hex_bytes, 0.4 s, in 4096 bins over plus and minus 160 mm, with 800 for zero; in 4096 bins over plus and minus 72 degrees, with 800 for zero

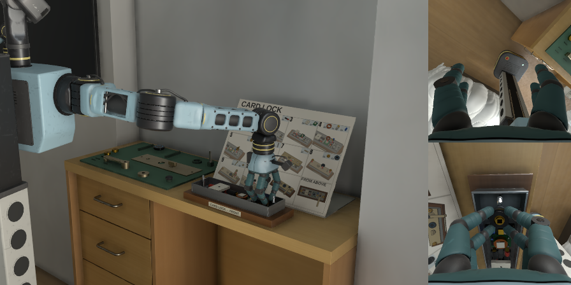R 138 557 1400, 1 100 2, -66 2 -75, 16, tips 19 -17 130, 19 15 130, -19 14 130, -19 -16 130. L -719 356 1912, 0 100 0, 100 0 -8, 112, tips 19 66 131, 19 -66 131, -19 -66 131, -19 66 131. Base. Camera 613, 0 27 96, 100 0 0

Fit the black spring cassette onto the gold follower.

80980A825800800800DE0800800800800800800800800800800800800800800800800800800000800800800800800800800800800800800800800800800
